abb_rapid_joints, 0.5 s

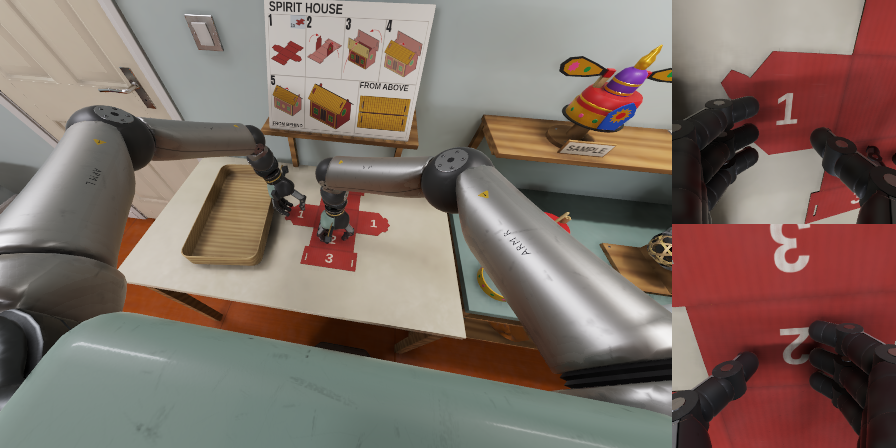R joints 85 -13 -123 57 -61 12 74, 543 83 19, 0 -1 -100, -1 100 -1, 39, tips 0 -29 145, 23 27 146, 0 27 146, -23 27 146. L joints 91 34 -126 68 -45 27 -138, 625 253 46, 0 -31 -95, 1 -95 31, 40, tips 0 30 145, 23 -28 147, 0 -28 147, -23 -28 147. Torso joints 707. Base. Camera 126 14 702, 56 9 -82, 16 -99 0
T_ROB_R: MoveAbsJ [85.4,-13.3,-122.6,56.9,-61.2,12.1,74.2], vmax, fine, tool0;
T_ROB_R: g_MoveTo 39.1;
T_ROB_R: Set_thumb [0.0,-29.4,144.8];
T_ROB_R: Set_index [23.0,27.4,145.9];
T_ROB_R: Set_middle [0.0,27.4,145.9];
T_ROB_R: Set_ring [-23.0,27.3,146.0];
T_ROB_L: MoveAbsJ [90.7,34.1,-125.8,67.9,-44.6,26.7,-138.0], vmax, fine, tool0;
T_ROB_L: g_MoveTo 39.9;
T_ROB_L: Set_thumb [0.0,30.1,144.8];
T_ROB_L: Set_index [23.0,-27.6,146.5];
T_ROB_L: Set_middle [0.0,-27.6,146.5];
T_ROB_L: Set_ring [-23.0,-27.6,146.5];
Set_torso [706.6];
Set_base [0.0,0.0,0.0];

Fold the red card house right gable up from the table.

T_ROB_R: MoveAbsJ [85.6,-11.4,-122.3,59.8,-61.3,10.6,74.7], vmax, fine, tool0;
T_ROB_R: g_MoveTo 39.7;
T_ROB_R: Set_thumb [0.0,-29.3,144.9];
T_ROB_R: Set_index [23.0,28.4,146.9];
T_ROB_R: Set_middle [0.0,28.1,146.7];
T_ROB_R: Set_ring [-23.0,28.4,147.1];
T_ROB_L: MoveAbsJ [90.7,34.1,-125.8,67.9,-44.7,26.8,-138.0], vmax, fine, tool0;
T_ROB_L: Set_thumb [0.0,30.0,144.9];
T_ROB_L: Set_index [23.0,-27.8,145.8];
T_ROB_L: Set_middle [0.0,-27.8,145.8];
T_ROB_L: Set_ring [-23.0,-27.8,145.8];
Set_base [0.1,0.2,0.0];
